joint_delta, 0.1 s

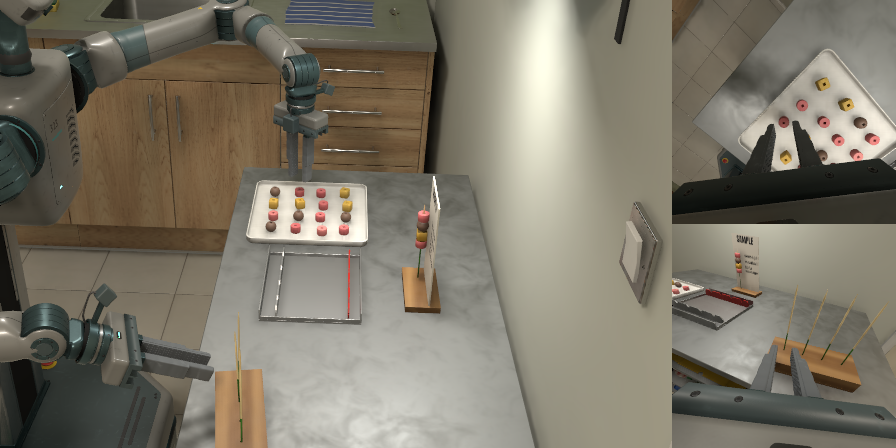R joints 110 115 -119 129 -102 23 -2, 483 -506 84, 86 27 -44, 30 -96 0, 24. L joints 101 42 -101 104 97 -84 114, 601 224 64, 0 0 -100, 80 -60 0, 32. Torso joints 576. Base. Camera 695 -1573 1005, 0 86 -51, 100 2 3

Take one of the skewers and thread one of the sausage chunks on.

R505493491497487496512500 L495500498500495504501500 B500500500
